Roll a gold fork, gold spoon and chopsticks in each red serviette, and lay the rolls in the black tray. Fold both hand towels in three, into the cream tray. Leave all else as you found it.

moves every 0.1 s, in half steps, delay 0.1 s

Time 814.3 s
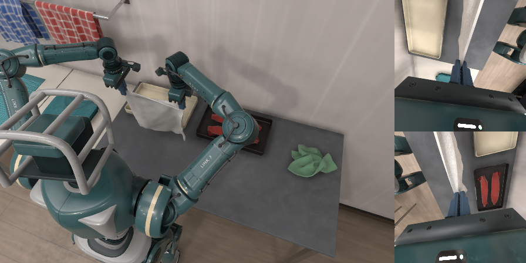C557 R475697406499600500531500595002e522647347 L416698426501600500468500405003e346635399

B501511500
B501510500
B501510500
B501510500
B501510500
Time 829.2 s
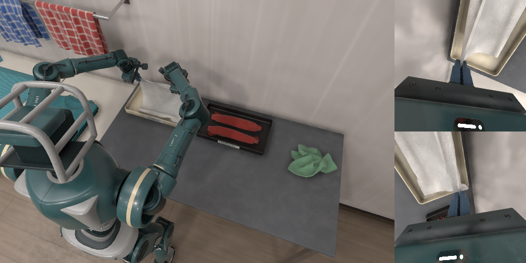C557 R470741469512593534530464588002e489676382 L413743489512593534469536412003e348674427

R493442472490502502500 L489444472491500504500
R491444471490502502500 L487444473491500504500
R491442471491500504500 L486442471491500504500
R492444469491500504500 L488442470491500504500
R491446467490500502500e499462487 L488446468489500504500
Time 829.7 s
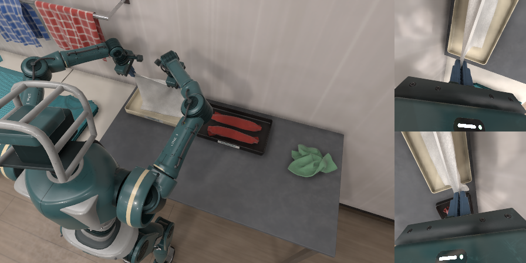C557 R468726462509596526531472591002e492667379 L410727482510596526468528409003e344666425

R489450468488500503500 L488448468489500504500
R489452468488500503500 L487452466491500504500e491470488
R489460468491502504500 L487460466491500504500
R489466466493502503500 L487466466491498504500
R488472464491500504500 L485472463491498504500
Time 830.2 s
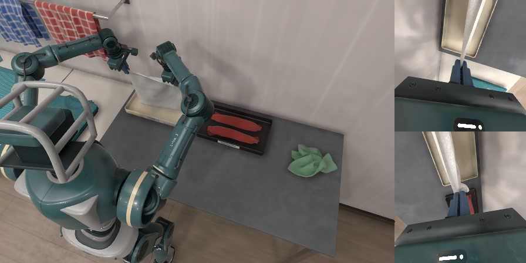C557 R464713452506598517533482593002e493658374 L407714472507598517468518407003e340658422

R487476462490500502500 L485478461491500504500
R486480458490500502500 L484480459493500505500
R485482456493500503500 L483482457493500505500
R485482456493500503500 L485482456493500503500e480482488
R486486458493500503500 L486484458491500504500
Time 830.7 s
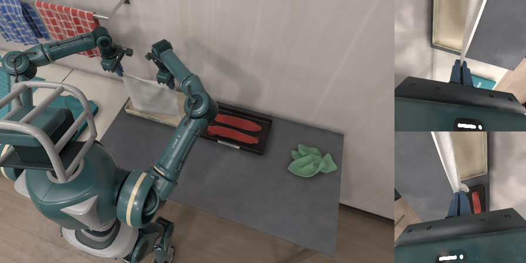C557 R461708443504599511533488594002e495654371 L404709462504599511467512406003e336655420

R488490464493500503500 L485490463493500503500
R489494468494500502500 L488496468494500502500
R492502473494500500500 L490502474494500502500
R492508475494500500500 L490508476494500502500
R494516479 L492516480494500502500
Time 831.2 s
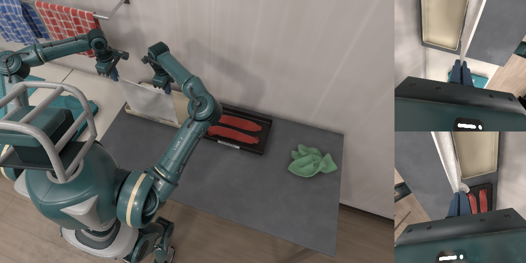C557 R458707433502600505533494594002e498652367 L400708453502600506467506406003e331653418

R493522483496500501500 L493522481
R497524486 L495524487496500501500
R498522490 L496520491
R500514494498500501500 L498512494
hold
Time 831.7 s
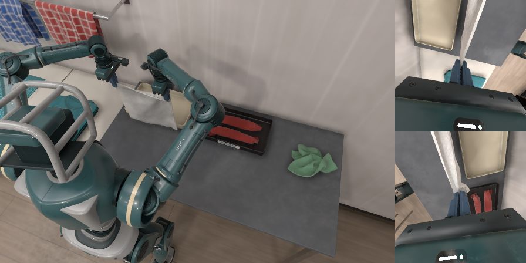C557 R457712430501600504533496594002e500654367 L399713450501600503467504406003e329655419

R500500500
hold
R500502500 L500502500
R500508500 L501508502e502496499
R501514502 L501514502
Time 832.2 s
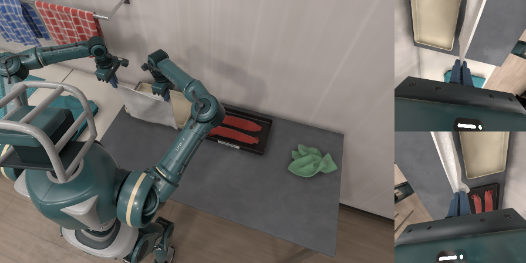C557 R457713430501600503533497594002e500654367 L399714450501600503467503406003e329655419

R503516503 L501516504
R504516505 L500518506
R503514507 L501514508
R503510507 L501510508
R504506511 L503506512
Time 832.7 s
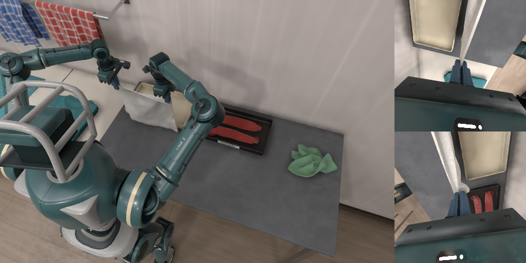C557 R457717431501600503533497594002e500656368 L400718451501600503467503406003e330657420

R506504515502500499500 L506504515502500499500
R509502522504500499500 L509502522504500499500
R511500528506500498500 L509500529504500499500
R513500534506500498500 L511500532506500498500
R514502535505498496500e485500510 L512500536506500500500
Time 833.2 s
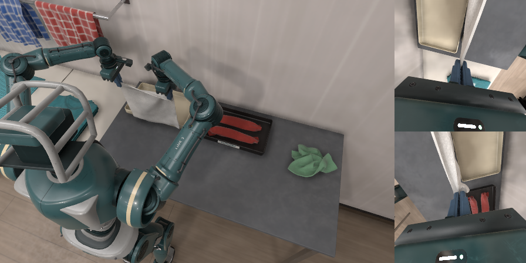C557 R459717437502600506533493594002e499657370 L402718457503600506467506406003e332658421

R514502535505500496500 L513500538506500500500
R514500535507500497500 L512502536507500497500e516500502
R513502534507500497500 L511502532507500497500e513498501
R514502529507500497500 L508502531507500497500
R510504526506500498500 L509506529506500500500
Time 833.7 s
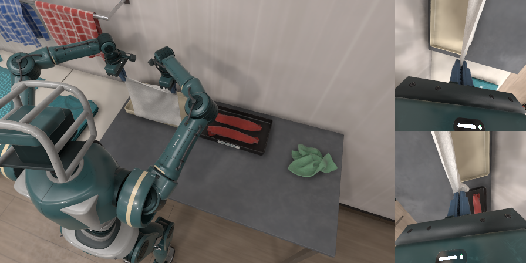C557 R463718447504599512533487594002e495658373 L405719466505599512467513406003e337659422

R510508524506500498500 L508508527506498500500
R510514524507500497500 L508514525507498497500
R511518522507500497500 L507518523507500497500
R509522522506500498500 L507522523507500497500
R511526522505500496500 L506524521506500498500
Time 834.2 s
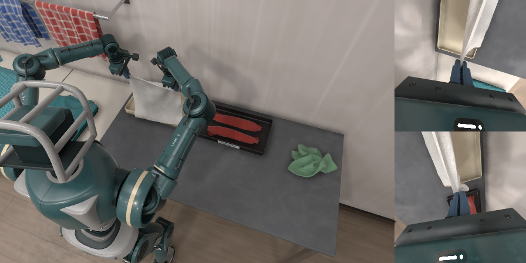C557 R465721453506598518532481593002e494661375 L408722473507598517468519407003e340661423

R510528520507500495500 L506526521506500500500
R507528519507500497500 L506528521508500499500
R508526520507500497500 L504526522507500497500
R508524520507500497500 L504526520507500497500
R510526520506500498500 L506526521508500499500e510508503
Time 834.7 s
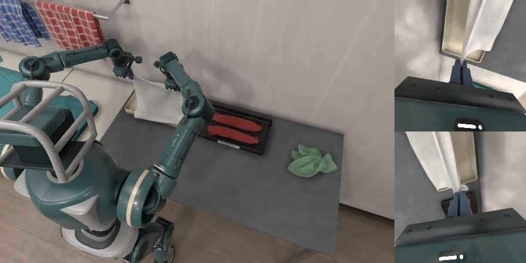C557 R467729459508597523532475591002e493665378 L409730479509597523468524408003e342665425

R510526520506500498500 L506524521508500499500e512506502
R511526522507500497500 L507526523506500498500
R508528520507500497500 L507528523506498498500
R509530522507500495500 L507528523507498497500
R511528522507500495500 L507530523509500496500
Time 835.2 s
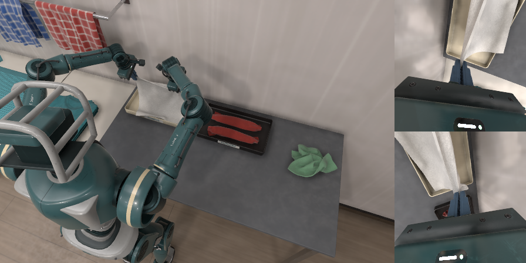C557 R469737465510595529531469590002e491671380 L412738485510595529469531410003e346670426

R511530522507500497500 L505530524507500497500
R511528522507500497500 L505528524508500499500
R510528520507500497500 L506526521508500499500
R509526518507500497500 L505526519506500498500
R508524516506500498500 L505524517506498498500
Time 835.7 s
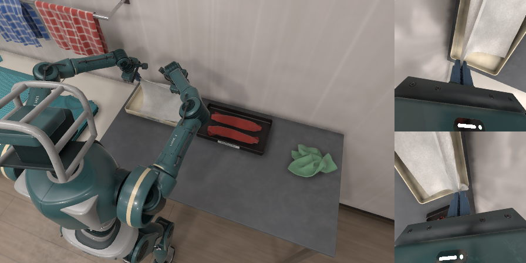C557 R471744471512593535530463588002e489675382 L414745490512593534469536412003e348674427

R508520514506500498500 L505522517506498500500
R507518512 L501518514506500500500
R504516511504500499500 L501514513
R502508506
hold
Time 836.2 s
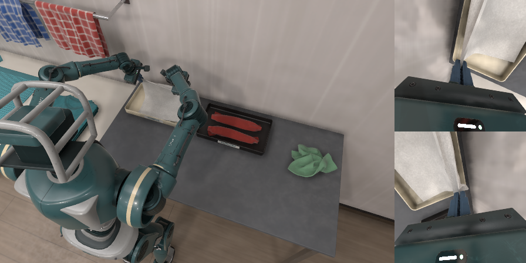C557 R472749474513591538530460586002e487680383 L415750494513592537469540413003e351679428

hold
L498500501
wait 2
R505502502 L500500504502500499500
R506506504 L504502511504500499500
R507512506501502497500 L507504519504498499500
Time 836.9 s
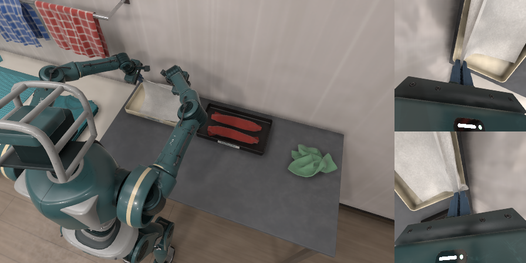C557 R472749475513591538530459586002e487681384 L415750495514591538470541414003e351679428

R508514510 L509504522506498498500e522502500
R510514509504500499500 L509506522506500500500e521504498
R508514510 L509506522506500500500
R510516509502500499500 L510508520506500498500
R508516510503500497500 L507508519506500498500
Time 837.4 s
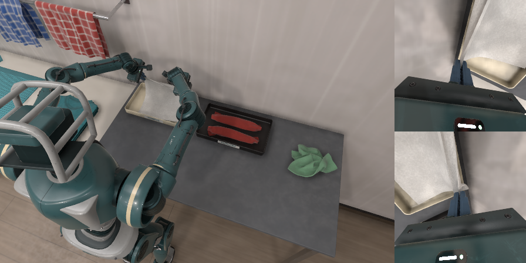C557 R474752477514591540530458586002e486683385 L418751499515590541470544415003e356681428

R510516509 L506510515506498498500
R509518507504500499500 L504512511506498498500
R509518507 L504518509506500500500
R509520507504500499500 L503522507506500500500
R509520505 L502524506506498498500
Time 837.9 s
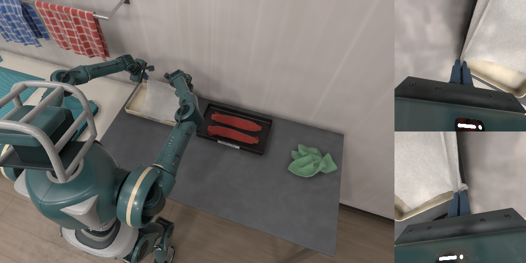C557 R476757480514589543529455584002e484688385 L420755503516587546471549418003e359686428

R506520504503502497500 L502524506506498498500
R505520502 L501522502
R504520499 L500522500
R503520497500500500500 L499522498502500499500
R502520495 L496522495
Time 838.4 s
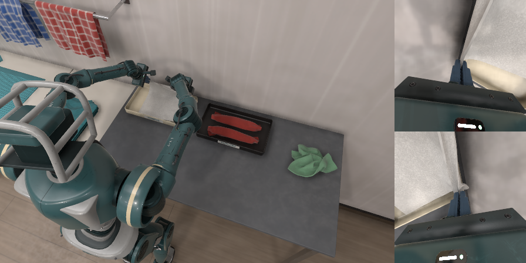C557 R477762480516588544529453583002e482691386 L421761503517586548472551419003e360689427

R502520493 L495522493502500499500
R501520491 L495522493
R501518491 L495522493
R501518491500500500500 L495520493503498501500
R501518491 L494520491
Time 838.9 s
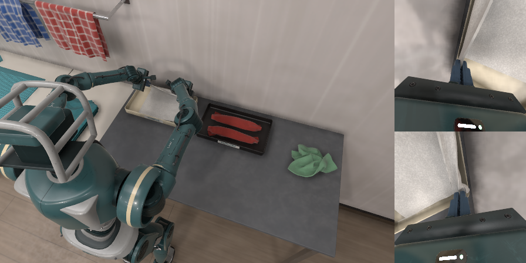C557 R476767479516588544529453584002e483693385 L421767501518585549472552420003e359691428

R500516489498500501500 L496518491e497498499
R499516487496500501500 L494518490e498496501
R499516487494502502500 L493516488500500500500
R497516486494502502500 L493518488
R497516486494500500500 L493516488
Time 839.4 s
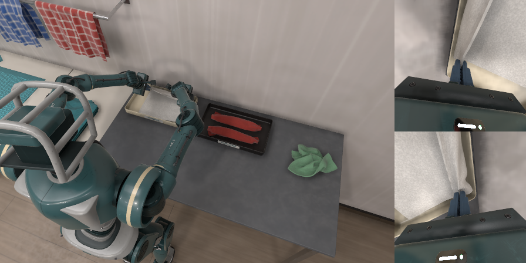C557 R476772476514590542529455585002e484694385 L420772498518585550472553420003e358691428

R499516486492500501500 L493516488e487508501
R497514486493500503500 L494514490e485510500
R497510488494500502500 L492512490e487508501
R498508490494502502500 L494510491
R499508492 L496506495
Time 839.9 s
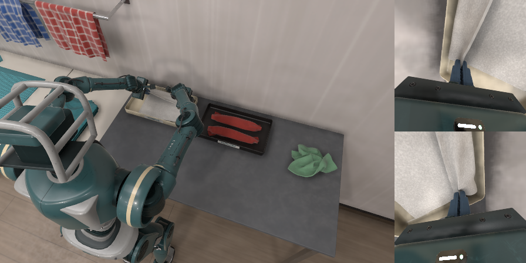C557 R475775473513592537530461587002e484696385 L419776495518585550472553420003e356693428

hold
hold
hold
L497500497
L496502495
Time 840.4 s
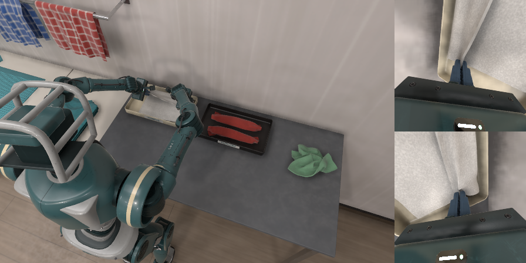C557 R474776472512593536531462587002e484696385 L418777494518585550472553420003e355693428

L494502496
R502502499500500500514 L496500495500498500514
R502502499499500498505 L497500497500498500505
R500500500500498500504 L499500498500500500506
hold
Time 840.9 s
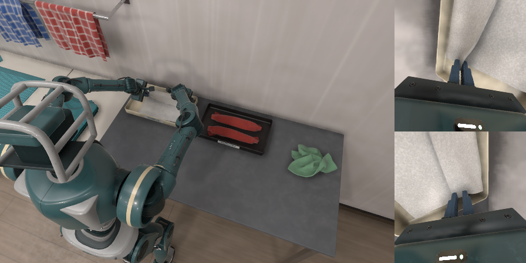C557 R475776472513593535530462588008e484697385 L417777493517585550472553420006e354693428

R500500500500500500500
hold
hold
R499498498498500501500 L499498496
R499494496496500501503 L497498493498500501503
R498488494496500501500 L495496487496500501500
